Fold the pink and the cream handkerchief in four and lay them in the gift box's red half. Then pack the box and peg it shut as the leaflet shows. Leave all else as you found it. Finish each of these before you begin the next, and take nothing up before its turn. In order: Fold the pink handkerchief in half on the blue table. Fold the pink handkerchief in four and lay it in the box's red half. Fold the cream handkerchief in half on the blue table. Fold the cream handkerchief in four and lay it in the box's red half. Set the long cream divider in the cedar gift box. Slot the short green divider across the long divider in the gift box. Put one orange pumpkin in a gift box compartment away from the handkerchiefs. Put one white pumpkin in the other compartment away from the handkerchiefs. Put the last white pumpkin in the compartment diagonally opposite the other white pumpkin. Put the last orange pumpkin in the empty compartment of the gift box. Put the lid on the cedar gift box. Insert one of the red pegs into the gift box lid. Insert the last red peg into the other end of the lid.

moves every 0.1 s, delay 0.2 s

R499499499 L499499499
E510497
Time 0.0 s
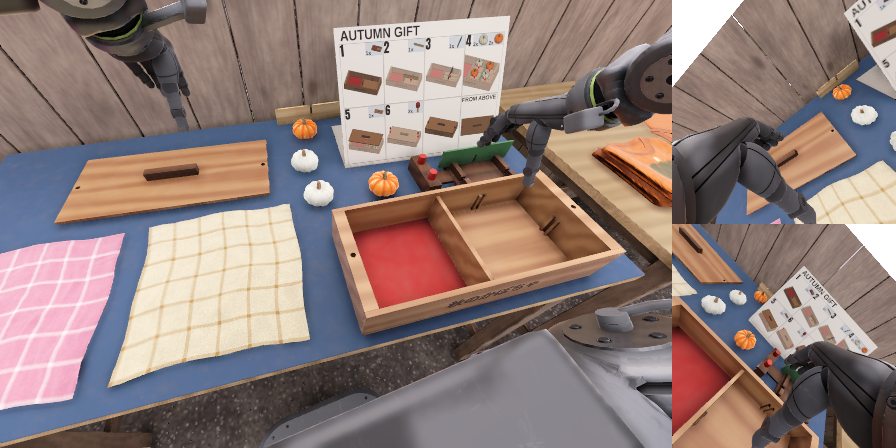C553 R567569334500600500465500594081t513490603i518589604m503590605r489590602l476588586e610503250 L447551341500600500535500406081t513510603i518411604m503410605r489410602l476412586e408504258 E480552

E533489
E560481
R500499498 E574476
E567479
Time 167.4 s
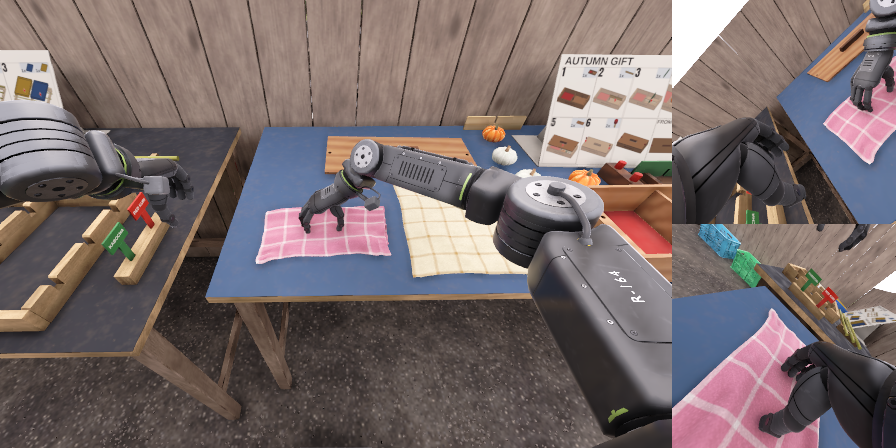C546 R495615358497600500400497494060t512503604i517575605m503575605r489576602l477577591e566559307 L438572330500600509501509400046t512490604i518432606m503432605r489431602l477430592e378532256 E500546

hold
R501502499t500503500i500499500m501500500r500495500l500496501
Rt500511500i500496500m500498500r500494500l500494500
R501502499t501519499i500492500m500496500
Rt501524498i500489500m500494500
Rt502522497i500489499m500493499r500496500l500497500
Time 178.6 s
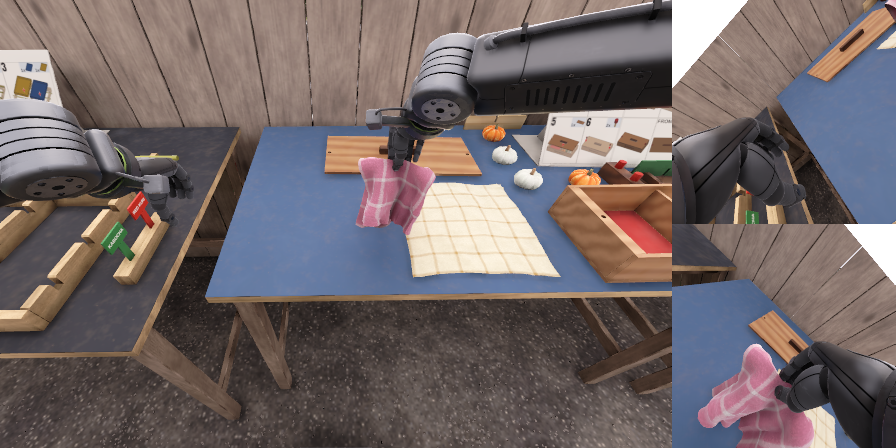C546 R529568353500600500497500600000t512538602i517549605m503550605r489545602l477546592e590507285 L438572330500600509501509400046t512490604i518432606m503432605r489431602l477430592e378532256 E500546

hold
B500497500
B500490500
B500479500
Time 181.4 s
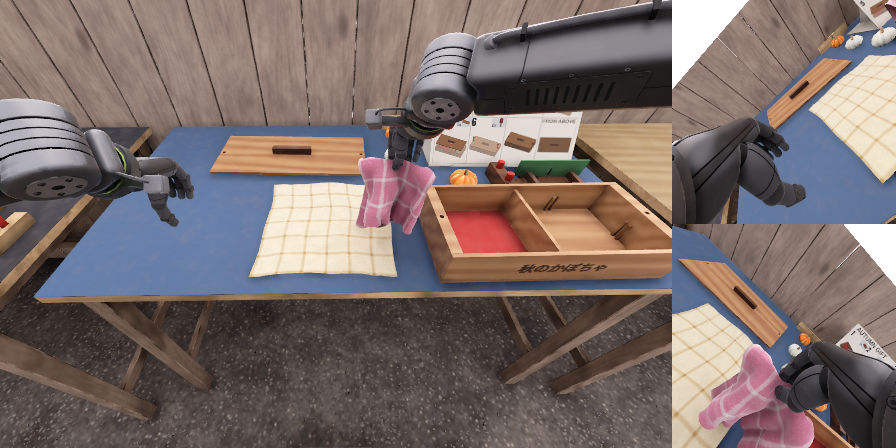C546 R527572357500600500497500600000t512538602i517549605m503550605r489545602l477546592e588511289 L437575333500600509501509400046t512490604i518432606m503432605r489431602l477430592e377536259 E500546

hold
hold
hold
hold
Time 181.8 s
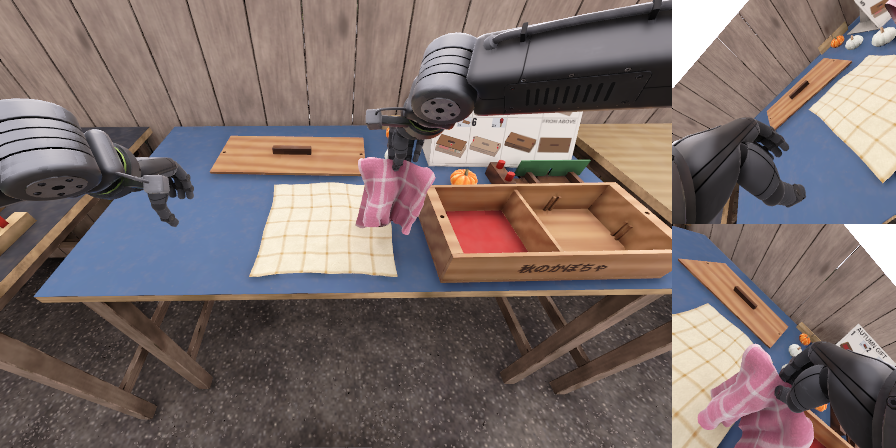C546 R527571357500600500497500600000t512538602i517549605m503550605r489545602l477546592e588511289 L437575333500600509501509400046t512490604i518432606m503432605r489431602l477430592e377536259 E500546

hold
hold
hold
hold
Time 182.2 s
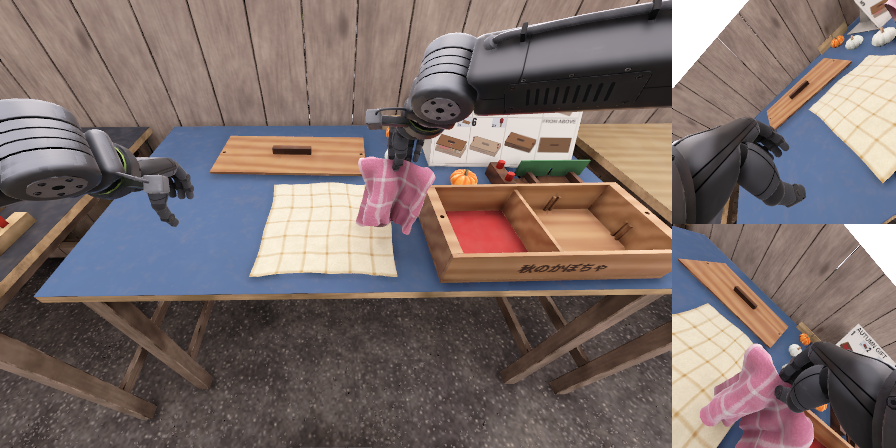C546 R527571357500600500497500600000t512538602i517549605m503550605r489545602l477546592e588511289 L437575333500600509501509400046t512490604i518432606m503432605r489431602l477430592e377536259 E500546

hold
hold
hold
hold
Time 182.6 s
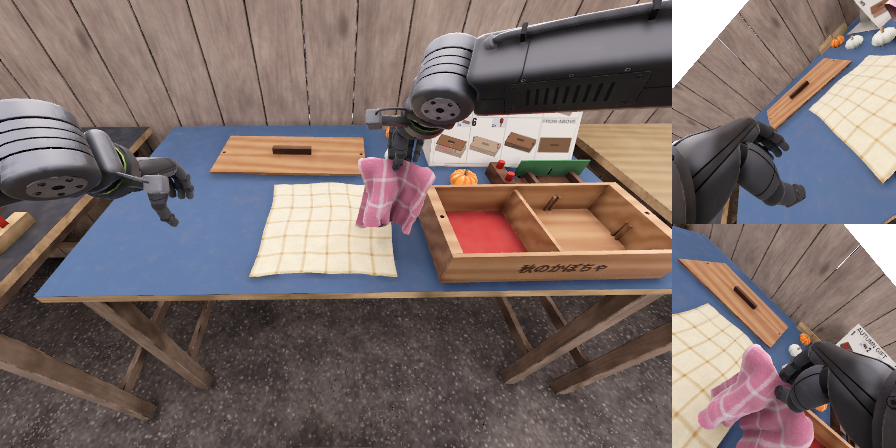C546 R527571357500600500497500600000t512538602i517549605m503550605r489545602l477546592e588511289 L437575333500600509501509400046t512490604i518432606m503432605r489431602l477430592e377536259 E500546

hold
hold
hold
hold
hold
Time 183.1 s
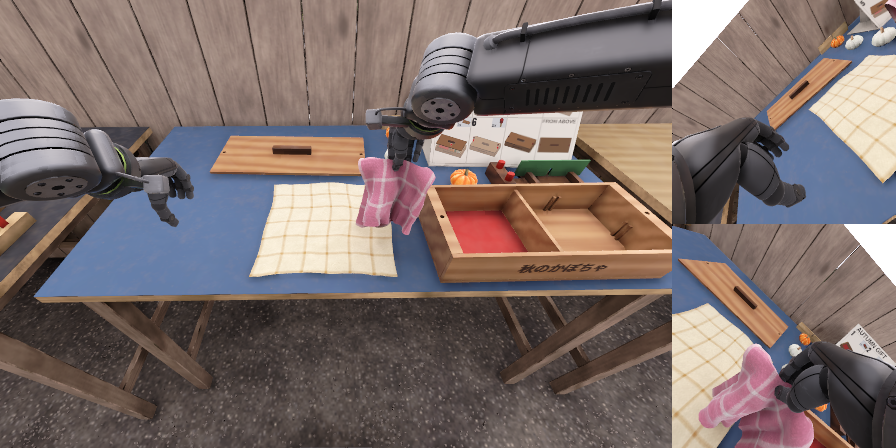C546 R527571357500600500497500600000t512538602i517549605m503550605r489545602l477546592e588511289 L437575333500600509501509400046t512490604i518432606m503432605r489431602l477430592e377536259 E500546

R501499498
R501498497
R502496495
R504495493
R505493491
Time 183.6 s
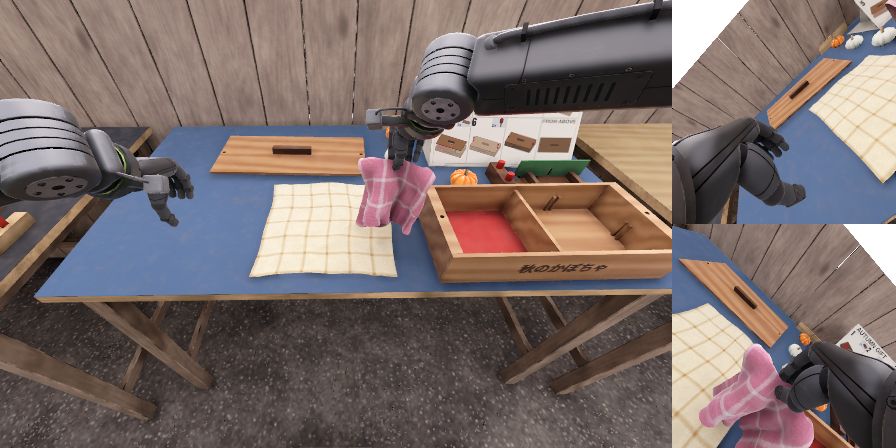C546 R527571356500600500497500600000t512538602i517549605m503550605r489545602l477546592e589510288 L437575333500600509501509400046t512490604i518432606m503432605r489431602l477430592e377536259 E500546

R506492489
R508491486
R509490485
R511490483
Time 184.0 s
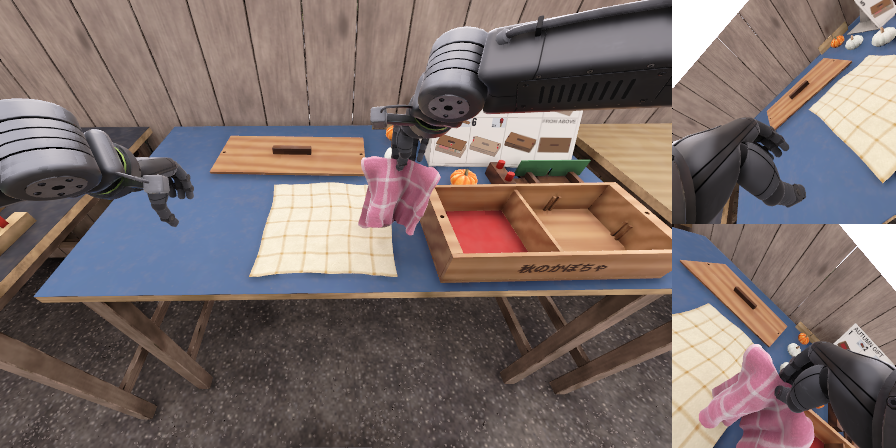C546 R529569353500600501497499600000t512538602i517549605m503550605r489545602l477546592e592510286 L437575333500600509501509400046t512490604i518432606m503432605r489431602l477430592e377536259 E500546

R513490481
R514490480
R516490479
R518490478e518499480
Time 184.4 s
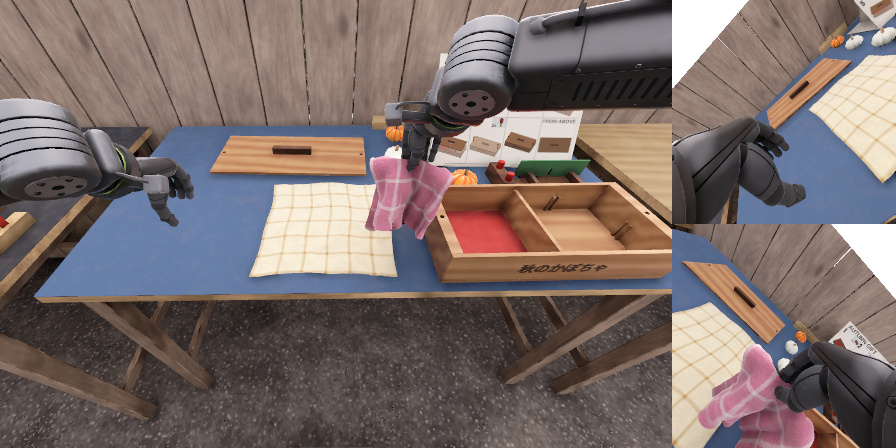C546 R533566348500600501497499600000t512538602i517549605m503550605r489545602l477546592e597509281 L437575333500600509501509400046t512490604i518432606m503432605r489431602l477430592e377536259 E500546

R519492477
R521493477
R522494477
R523496478
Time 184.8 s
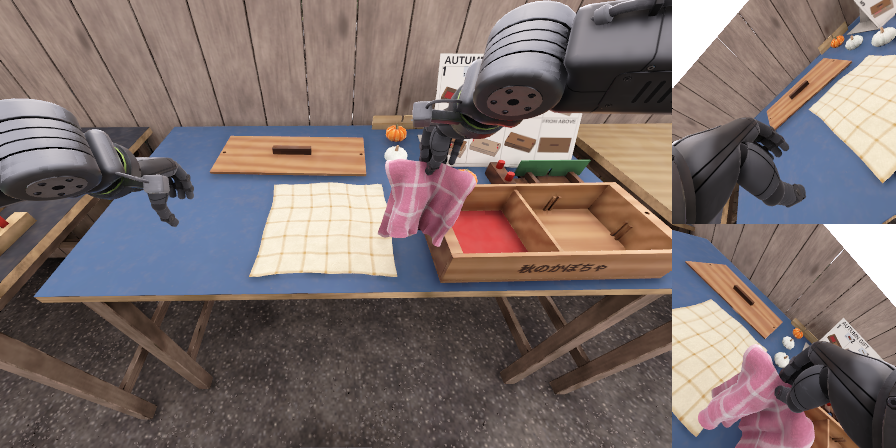C546 R539563340499600501497499600000t512538602i517549605m503550605r489545602l477546592e604509273 L437575333500600509501509400046t512490604i518432606m503432605r489431602l477430592e377536259 E500546

R524497479
R524499479
R524500479
R525502480e523525481
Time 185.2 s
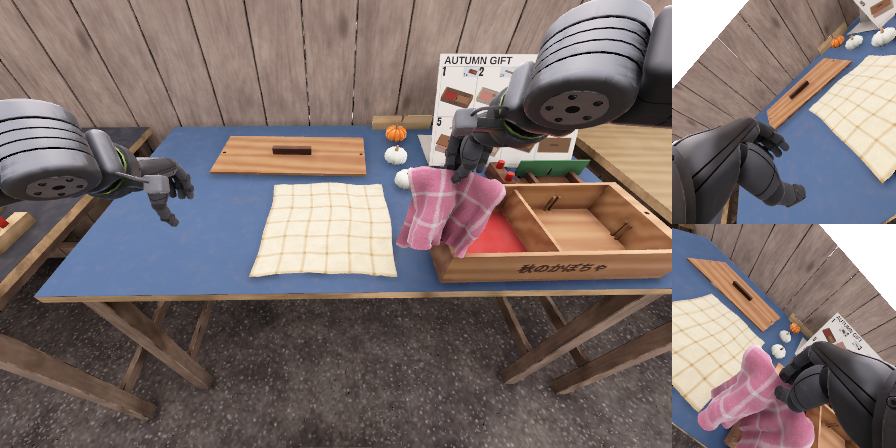C546 R547561333499600501497499600000t512538602i517549605m503550605r489545602l477546592e612514266 L437575333500600509501509400046t512490604i518432606m503432605r489431602l477430592e377536259 E500546

R526503480
R526503481
R526504481
R525505482
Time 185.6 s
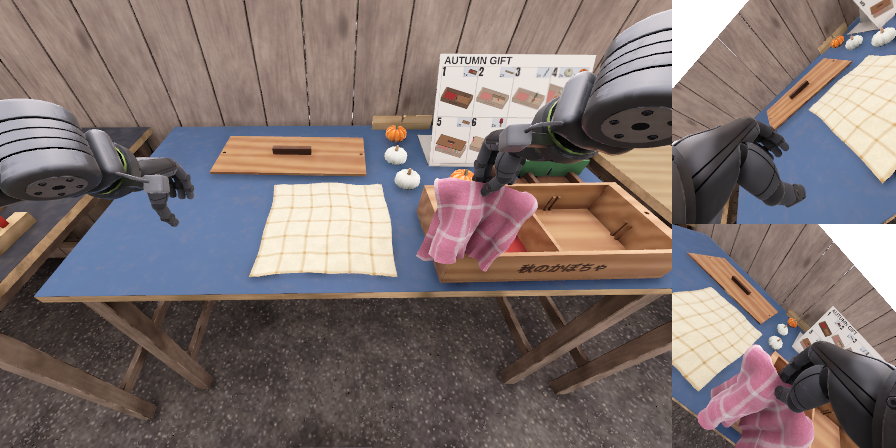C546 R556562326499600501497499600000t512538602i517549605m503550605r489545602l477546592e621523258 L437575334500600509501509400046t512490604i518432606m503432605r489431602l477430592e377536259 E500546

R525507483
R525508484
R526511485
R526513487
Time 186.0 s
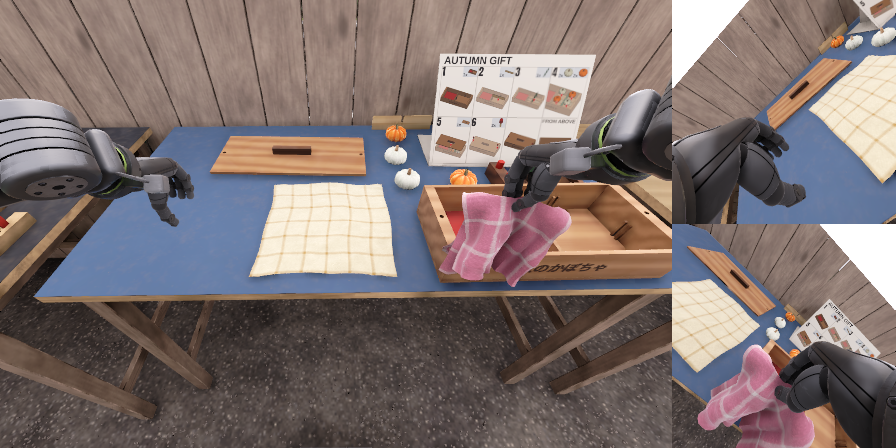C546 R568564322499600501497499600000t512538602i517549605m503550605r489545602l477546592e630535252 L441575336500600509501509400046t512490604i518432606m503432605r489431602l477430592e381536262 E500546

R525516489
R523519492
R521521496
R520522501
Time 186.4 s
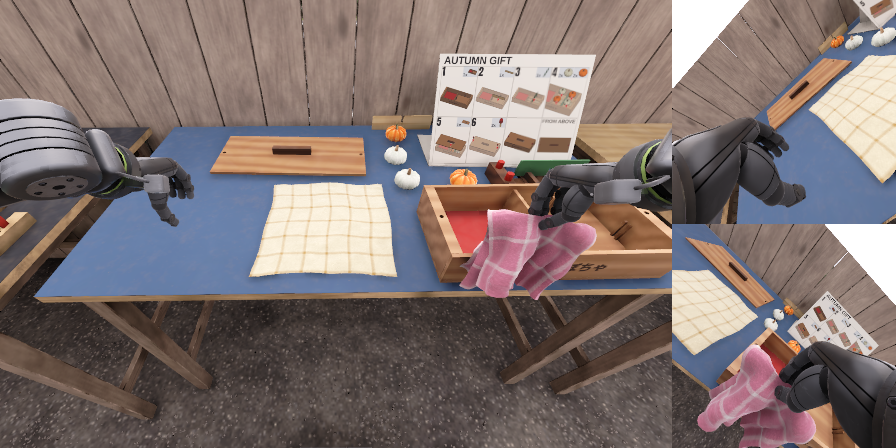C546 R577569318499600501497499600000t512538602i517549605m503550605r489545602l477546592e633548245 L441575336500600509501509400046t512490604i518432606m503432605r489431602l477430592e381536262 E500546

R518522507
R513519515
R508516521
R504514525
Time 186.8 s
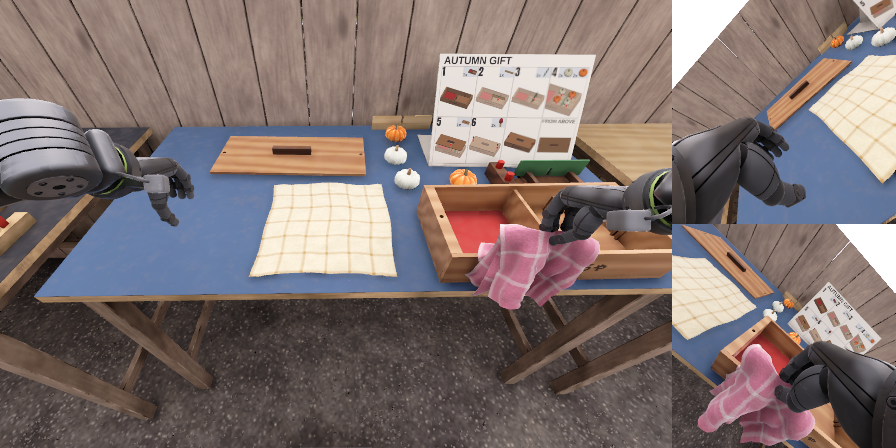C546 R584577319499600500497500600000t512538602i517549605m503550605r489545602l477546592e633555241 L441575336500600509501509400046t512490604i518432606m503432605r489431602l477430592e381536262 E500546

R501512527
R499511528
R499511527e496484523
R499512526e495487522
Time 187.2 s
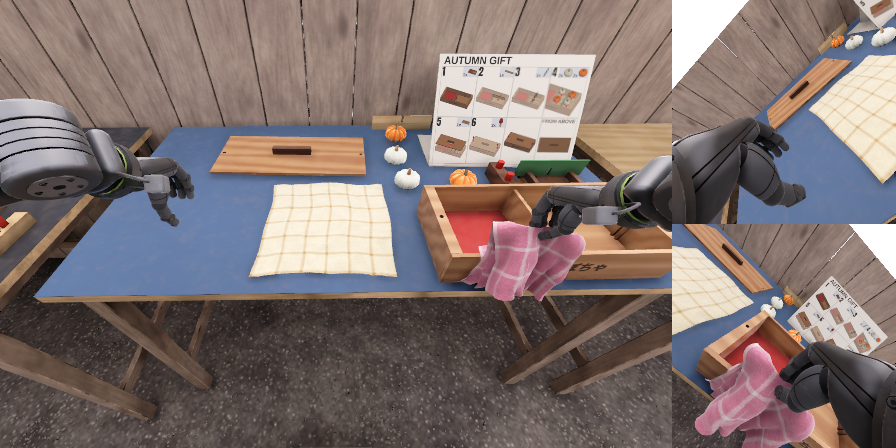C546 R586583328500600500497500600000t512538602i517549605m503550605r489545602l477546592e633549247 L441575336500600509501509400046t512490604i518432606m503432605r489431602l477430592e381536262 E500546

R498513525500500500500e495492523
R498512523
R499512521
R499511519
